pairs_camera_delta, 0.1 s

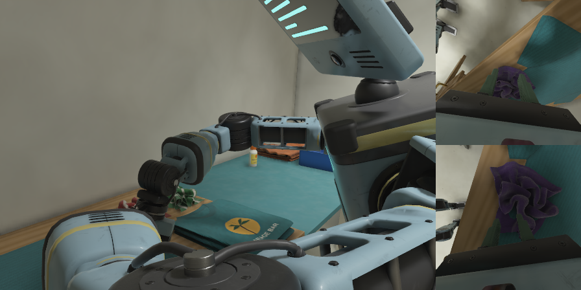R -179 274 742, -24 97 -1, -97 -24 2, 35. L -191 312 533, -19 86 48, -98 -17 -7, 43. Base. Camera 1381, 2 -97 -24

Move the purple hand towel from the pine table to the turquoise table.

R: position x=+0 y=+14 z=-2 rotation rx=+0.1 ry=-3.6 rz=+6.1 | L: position x=+3 y=+13 z=+25 rotation rx=+0.6 ry=-1.0 rz=+5.5 | base forward=+0 left=+0 turn_left=+0.0
